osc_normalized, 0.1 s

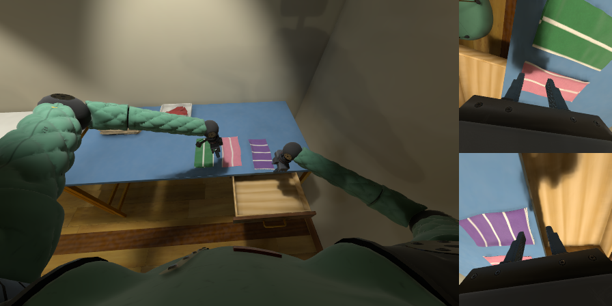R 618 -309 889, 20 13 -97, -98 0 -20, 43. L 718 29 933, 6 -12 -99, 99 12 5, 44. Base. Camera 140 -8 1667, 61 -4 -79, -6 -100 0

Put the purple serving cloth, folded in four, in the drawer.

[0.085, -0.027, 0.003, 0.015, 0.025, 0.002, 0.22, 0.038, -0.131, -0.012, -0.010, 0.010, -0.035, 0.20, 0.000, 0.000, 0.000]
